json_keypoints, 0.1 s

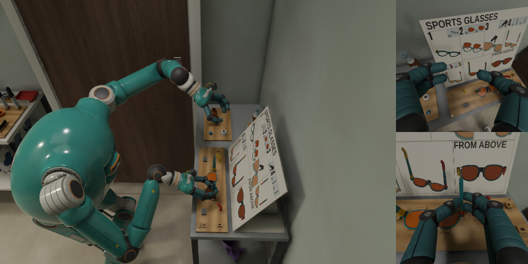R 560 -94 63, 91 -3 -42, -2 -100 4, 0, tips 0 -9 145, 12 8 146, -12 8 146. L 608 117 268, 74 -28 -61, -36 -93 1, 51, tips 0 34 131, 12 -33 132, -12 -34 132. Camera 529 -755 1010, -2 72 -69, 100 1 -2
{"right": {"points": [451.5, -89.9, 113.5, 560.5, -83.9, 62.5, 560.1, -103.9, 63.3], "thumb": [0.0, -9.4, 144.8], "index": [11.5, 7.7, 146.1], "middle": [-11.5, 7.7, 146.4]}, "left": {"points": [520.0, 150.8, 342.3, 595.6, 83.7, 268.7, 620.9, 149.7, 268.3], "thumb": [0.0, 34.3, 131.2], "index": [11.5, -33.4, 132.4], "middle": [-11.5, -33.7, 132.3]}}

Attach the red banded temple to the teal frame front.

{"right": {"points": [451.5, -90.7, 113.6, 560.5, -84.0, 62.7, 560.2, -104.0, 63.4], "thumb": [0.0, 5.9, 136.9], "index": [11.5, -2.9, 141.0], "middle": [-11.5, -4.5, 141.2]}, "left": {"points": [520.0, 150.8, 342.3, 595.7, 83.8, 268.7, 620.8, 149.5, 268.2], "thumb": [0.0, 34.2, 131.2], "index": [11.5, -33.7, 132.5], "middle": [-11.5, -33.8, 132.4]}}
